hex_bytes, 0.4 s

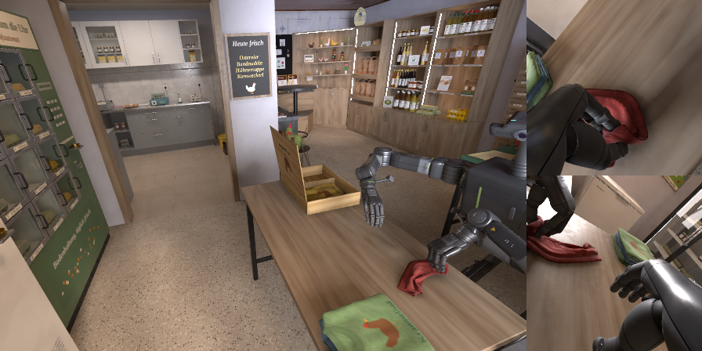R 442 641 872, -3 95 -31, -9 -31 -95, 62, tips 15 8 124, 21 85 125, 4 85 125, -12 86 121, -28 88 109. L 602 714 696, 1 100 0, 100 -1 -2, 3, tips 14 -33 125, 21 -52 126, 4 -51 127, -13 -48 121, -28 -49 110. Base. Camera 1543, -2 42 91, 100 6 0

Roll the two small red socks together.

8008008008008008005A88008008008008008008008008008008008008008008007FC7E77D074C7F47D8FFF800800800800800800800800800800800800800800800800800800
